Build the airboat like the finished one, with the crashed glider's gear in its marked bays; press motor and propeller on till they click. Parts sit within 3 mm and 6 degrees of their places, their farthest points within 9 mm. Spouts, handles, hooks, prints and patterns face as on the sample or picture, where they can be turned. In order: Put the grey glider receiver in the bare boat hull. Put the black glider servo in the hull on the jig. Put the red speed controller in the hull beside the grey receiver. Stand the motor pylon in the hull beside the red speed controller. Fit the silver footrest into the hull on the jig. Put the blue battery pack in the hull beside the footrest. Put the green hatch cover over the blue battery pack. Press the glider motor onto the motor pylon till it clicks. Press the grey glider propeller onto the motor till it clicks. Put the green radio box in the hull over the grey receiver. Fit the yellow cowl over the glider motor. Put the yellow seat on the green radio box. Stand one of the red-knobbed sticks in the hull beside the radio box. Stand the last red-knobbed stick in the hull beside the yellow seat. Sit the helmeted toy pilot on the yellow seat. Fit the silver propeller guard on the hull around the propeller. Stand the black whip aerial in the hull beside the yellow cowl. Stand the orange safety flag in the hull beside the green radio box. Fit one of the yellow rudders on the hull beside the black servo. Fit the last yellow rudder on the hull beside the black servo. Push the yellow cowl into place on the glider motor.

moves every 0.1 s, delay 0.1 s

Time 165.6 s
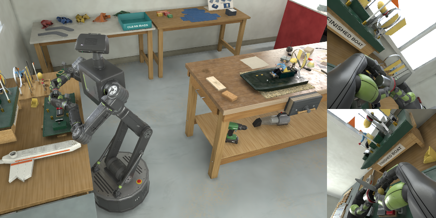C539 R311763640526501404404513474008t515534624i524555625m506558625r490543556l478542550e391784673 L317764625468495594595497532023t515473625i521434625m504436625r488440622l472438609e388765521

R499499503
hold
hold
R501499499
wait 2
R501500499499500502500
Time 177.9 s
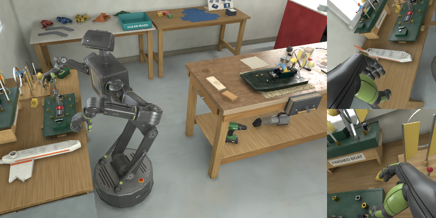C539 R295773673505561421400509500068t515505625i524588625m506588625r490540566l479539559e385776715 L400732505500600501590500456036t515478625i521428625m504428625r488427622l472426609e489711503

B458492423
B459492424
B460492428
B464493434
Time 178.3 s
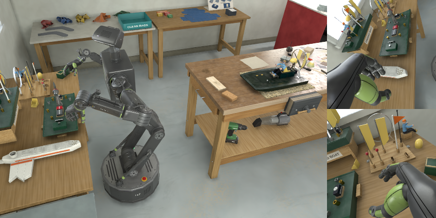C539 R326773712487560421403508522068t515505625i524588625m506588625r490540566l479539559e422776732 L390732525500600501578500437036t515478625i521428625m504428625r488427622l472426609e475711502

B468494441
B474495451
B480495463
B487497476
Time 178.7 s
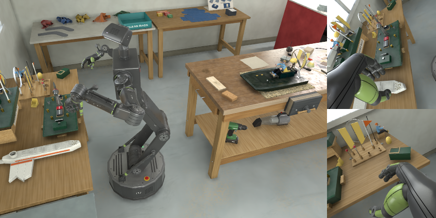C539 R348773731476560424407508536068t515505625i524588625m506588625r490540566l479539559e444776737 L386732537500600501568500427036t515478625i521428625m504428625r488427622l472426609e468711503

hold
hold
hold
hold
